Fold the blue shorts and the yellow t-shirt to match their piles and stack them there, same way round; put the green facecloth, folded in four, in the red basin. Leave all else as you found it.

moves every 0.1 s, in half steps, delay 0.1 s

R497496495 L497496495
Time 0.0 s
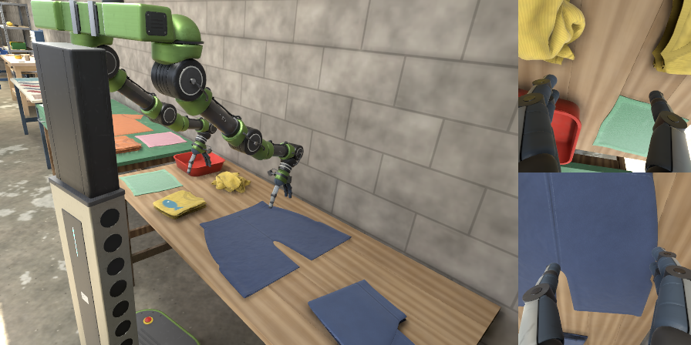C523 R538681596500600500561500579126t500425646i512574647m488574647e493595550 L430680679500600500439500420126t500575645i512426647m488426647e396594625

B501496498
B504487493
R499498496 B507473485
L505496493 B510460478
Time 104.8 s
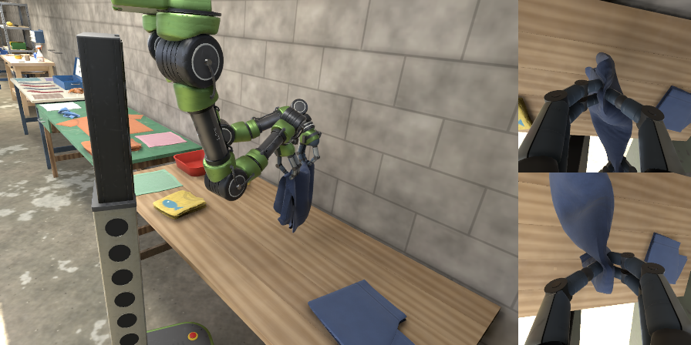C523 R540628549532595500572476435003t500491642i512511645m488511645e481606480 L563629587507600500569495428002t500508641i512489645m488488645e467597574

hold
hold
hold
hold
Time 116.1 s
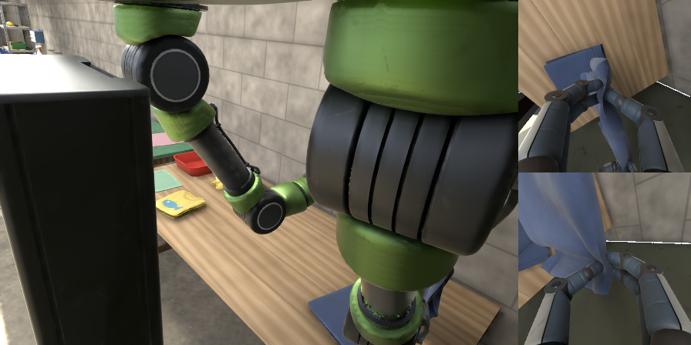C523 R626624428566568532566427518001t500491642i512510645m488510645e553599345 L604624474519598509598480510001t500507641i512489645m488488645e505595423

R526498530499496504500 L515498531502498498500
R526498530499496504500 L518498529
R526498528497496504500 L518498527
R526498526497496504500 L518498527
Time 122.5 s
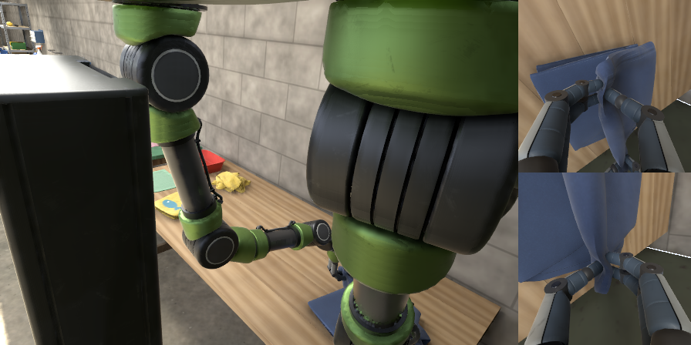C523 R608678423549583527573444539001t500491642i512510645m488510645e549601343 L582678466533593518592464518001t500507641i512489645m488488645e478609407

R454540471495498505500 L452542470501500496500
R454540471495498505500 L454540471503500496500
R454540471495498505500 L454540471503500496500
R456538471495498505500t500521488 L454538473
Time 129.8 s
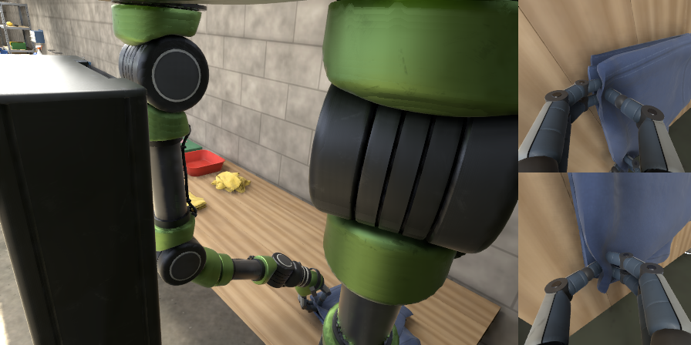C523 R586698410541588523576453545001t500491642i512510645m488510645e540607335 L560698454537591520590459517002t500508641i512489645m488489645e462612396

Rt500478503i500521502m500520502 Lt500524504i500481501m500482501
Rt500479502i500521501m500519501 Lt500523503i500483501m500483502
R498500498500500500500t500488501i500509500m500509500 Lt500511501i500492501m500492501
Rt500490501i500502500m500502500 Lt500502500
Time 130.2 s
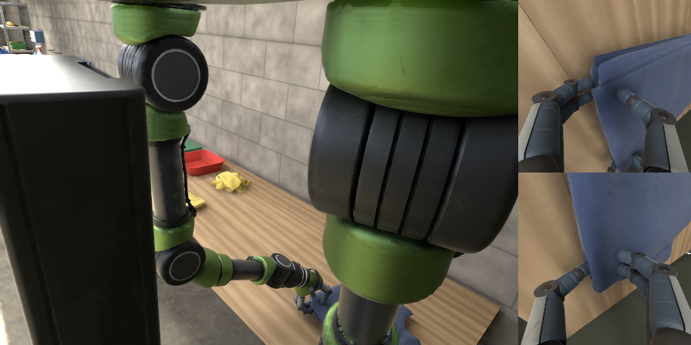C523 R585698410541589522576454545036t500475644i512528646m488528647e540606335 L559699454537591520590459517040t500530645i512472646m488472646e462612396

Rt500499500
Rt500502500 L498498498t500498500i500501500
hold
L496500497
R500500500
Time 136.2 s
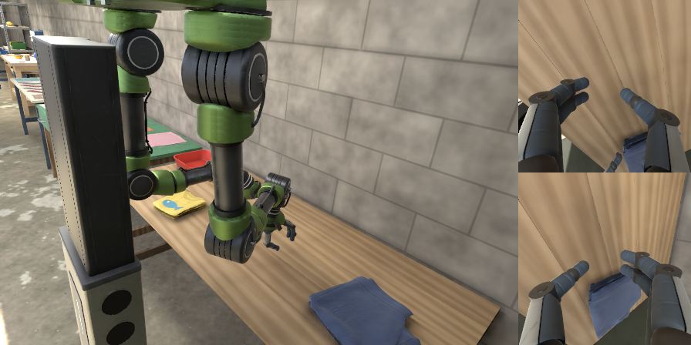C523 R531671502543587524575450544044t500469645i512530646m488530647e490611413 L505671546515599508598484514044t500531646i512470647m488470647e412612483

B518573501
B518572501
B517571501
B517571502
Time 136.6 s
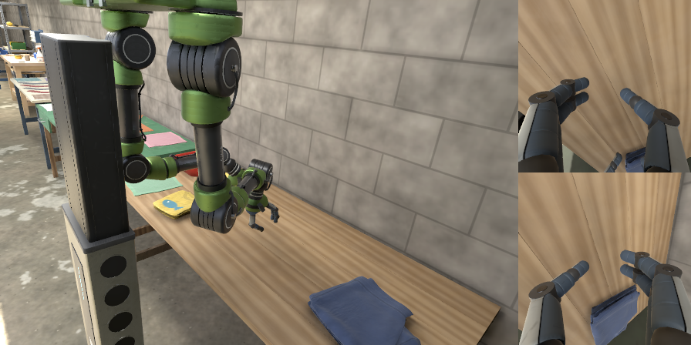C523 R518671531543587524574450545044t500469645i512530646m488530647e477611441 L491671575515599508598484514044t500531646i512470647m488470647e399612512

B517570502
B517569501
B516566501
B515565501
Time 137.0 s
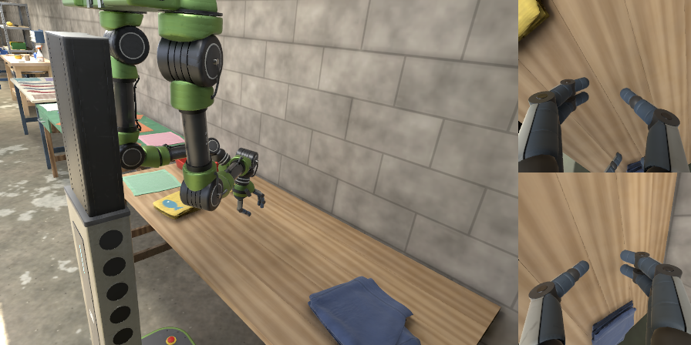C523 R505671559543587524574450545044t500469645i512530646m488530647e465611469 L478671602515599508598484515044t500531646i512470647m488470647e386612539

B515562502
B514560501
B514557501
B513554501
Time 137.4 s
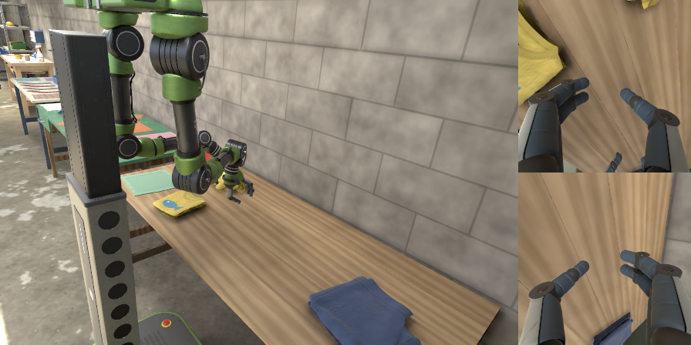C523 R494671583543587525574450545044t500469645i512530646m488530647e454611494 L467671627515599508598484515044t500531646i512470647m488470647e375612563

B512550501
B511547501
B511543501
B510539501
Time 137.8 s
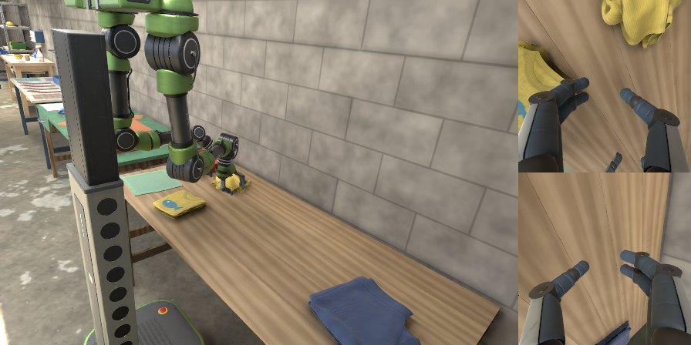C523 R485671603543587525574450546044t500469645i512530646m488530647e444611514 L457671646515599508597484516044t500531646i512470647m488470647e365612583

B508535501
B507531501
B506526500
B506522500
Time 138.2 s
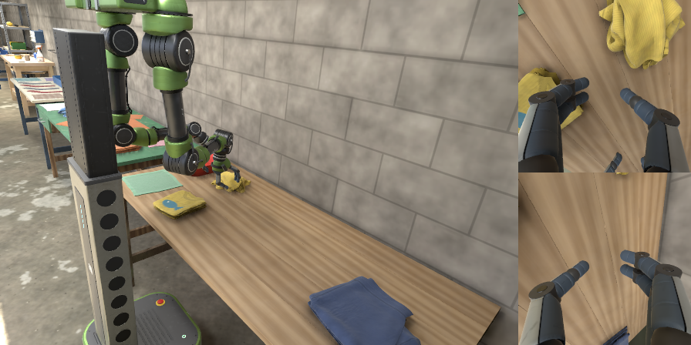C523 R478671617543587525574450546044t500469645i512530646m488530647e438611528 L451671660515599508597484516044t500531646i512470647m488470647e358612597

B504518500
B503513501
B502507500
hold
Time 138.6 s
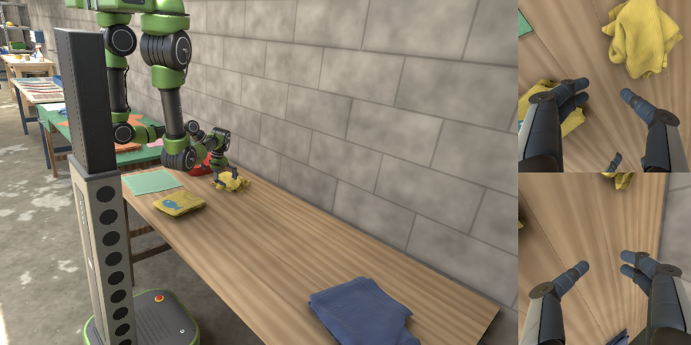C523 R475671623543587525574450546044t500469645i512530646m488530647e434611535 L448671666515599508597484516044t500531646i512470647m488470647e355612604

hold
hold
hold
hold
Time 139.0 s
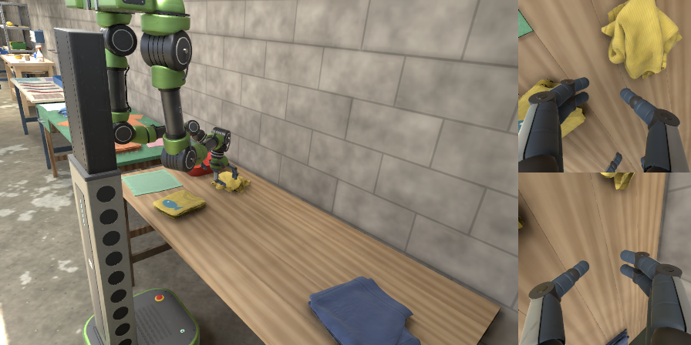C523 R476671622543587525574450546044t500469645i512530646m488530647e434611536 L448671666515599508597484516044t500531646i512470647m488470647e355612605

hold
R500498502498498500500t500495500i500504500m500505500 L496498501
R502498502496494499500t500491500i500509500m500509500 L494494501
R504498503494490499500 L490490500
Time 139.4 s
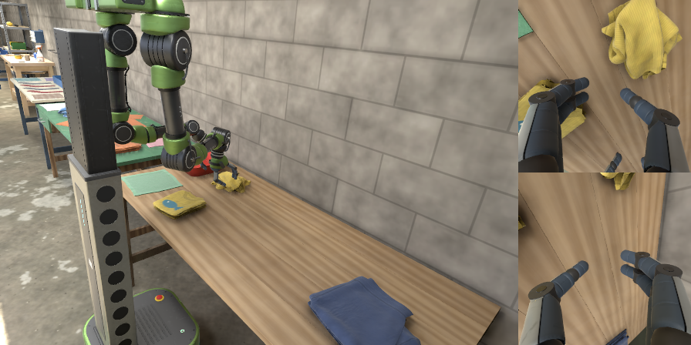C523 R475671623543587525574450546045t500468645i512531646m488530647e434611536 L448671666515599508597484516044t500531646i512470647m488470647e355612605

R505500505492486499500 L486486502
R509500507490480500500 L479484503
R511498510488476500500 L475482506
R514496514486472500500 L470478508502500500500
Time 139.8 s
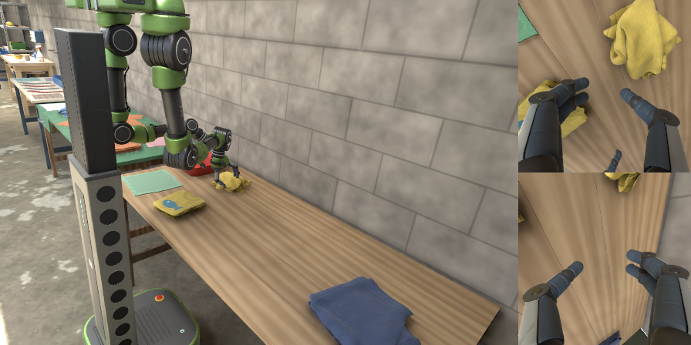C523 R477671624541588524569452554061t500460645i512539646m488538647e435611539 L446669667515599508597484516044t500531646i512470647m488470647e354612604

R514496516484468500500 L468476509
R515496519482464499500 L466472511
R515496519482462499500 L464470511
R515496519482460499500 L464470511502500502500
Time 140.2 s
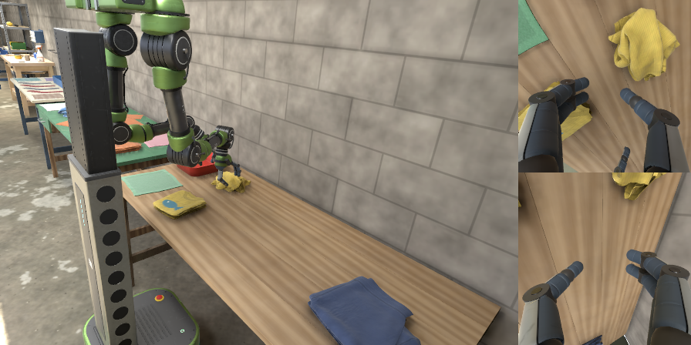C523 R479671627537590524559457569061t500460645i512539646m488539647e437609544 L441666668515598509597484516044t500531646i512470647m488470647e352611602

R515494521482458499500 L462470510
R515494521482458497500 L464470511
R515494521482458497500 L464470511502500500500
R515494521482458497500 L466472509
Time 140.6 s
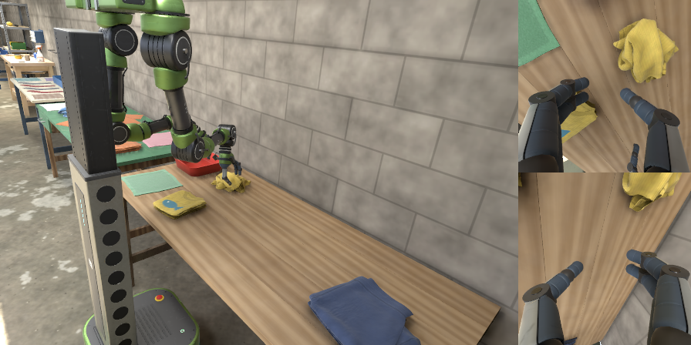C523 R481670630533592523542464584061t500460645i512539646m488539647e440607551 L435661670514599510598485516044t500531646i512470647m488470647e351611600

R515494521482458499500 L466472509
R513494520482456499500 L466474509
R513492520484456500500 L469472507502500500500
R513492520484456498500 L470474508
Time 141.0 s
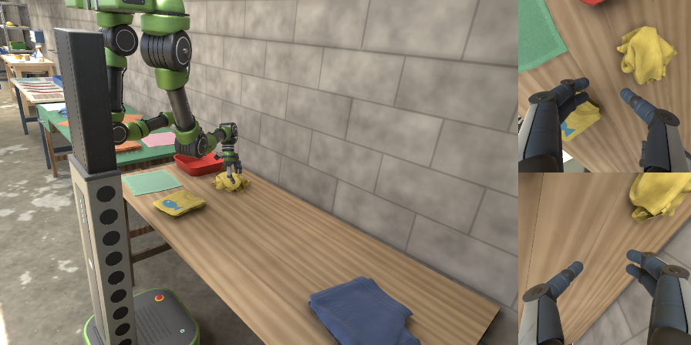C523 R483670633529593521524472593061t500460645i512539646m488539647e442605557 L431658672514598510598484515044t500531646i512470647m488470647e350611597

R513490522484456498500 L471474506
R513492520484456498500 L471476506
R513492522486456498500 L473476506
R511492520486454498500 L475476504
